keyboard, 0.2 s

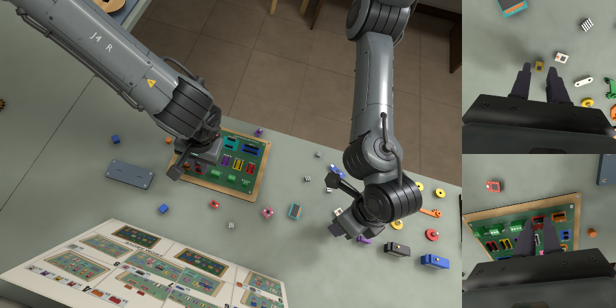R -25 650 293, 0 100 0, -96 0 30, 18. L 310 662 154, 0 100 0, 82 0 58, 30. Base. Camera 703, 7 89 45, 100 -8 0

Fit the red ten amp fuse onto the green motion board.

R> a1 f5 w1 x18
